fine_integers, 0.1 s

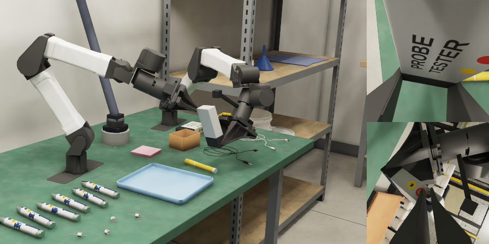R 356 -108 197, 82 40 -40, 13 56 82, 8. L 437 -106 109, -13 -59 -80, -88 45 -18, 56. Camera 983 -1456 582, -42 86 -28, 89 45 3
35637,-10818,19728,6852,20138,9817,838,43710,-10612,10894,13051,-22810,6510,5577

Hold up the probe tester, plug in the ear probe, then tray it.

35961,-10987,19671,6911,20150,9783,0,43596,-10600,10729,13001,-22791,6469,4577
